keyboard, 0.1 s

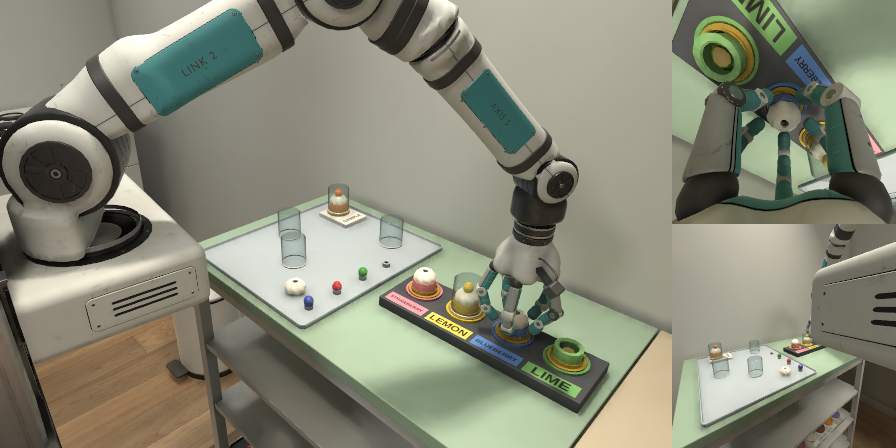R 303 518 686, 0 100 0, -61 0 79, 53, tips 0 -34 147, 33 -11 147, 20 28 147, -20 28 147, -33 -11 147. Base. Camera 581, 0 45 89, 100 0 0

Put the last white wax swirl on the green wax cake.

> a1 r10 w1 x1
